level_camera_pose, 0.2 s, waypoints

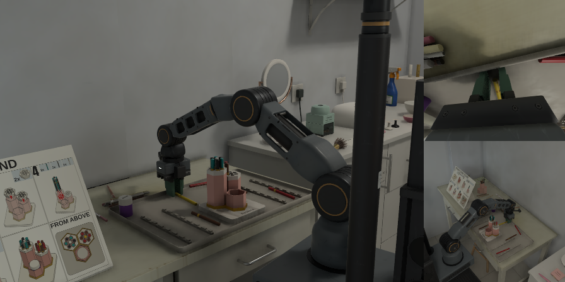R -131 519 1396, 0 100 0, 80 0 60, 20. Base. Camera 537, -1 25 97, 100 2 0
R467630599500600500580500560020 B500500500

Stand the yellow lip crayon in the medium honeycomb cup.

R467630599500600500580500560016
